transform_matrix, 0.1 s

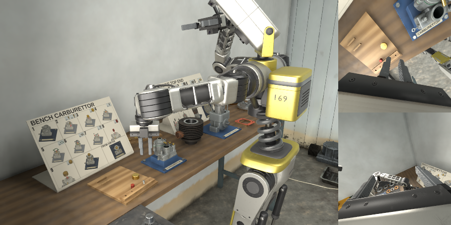R 294 82 1421, 26 96 -7, 95 -27 -15, 110. L 360 321 955, 0 -1 -100, -79 -61 0, 22. Base. Camera -371 1106 1482, 58 -75 -33, -79 -61 -2
right matrix: 0.166 0.950 0.264 0.294 0.028 -0.273 0.962 0.082 0.986 -0.152 -0.072 1.421; gripper: 0.110
left matrix: 0.607 -0.795 0.004 0.360 -0.795 -0.607 -0.006 0.321 0.007 0.001 -1.000 0.955; gripper: 0.022
base: 0.000 0.000 0.000

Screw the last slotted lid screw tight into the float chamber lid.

right matrix: 0.166 0.950 0.265 0.294 0.028 -0.274 0.961 0.082 0.986 -0.152 -0.072 1.421
left matrix: 0.894 -0.448 0.000 0.342 -0.448 -0.894 0.002 0.355 -0.001 -0.002 -1.000 0.938
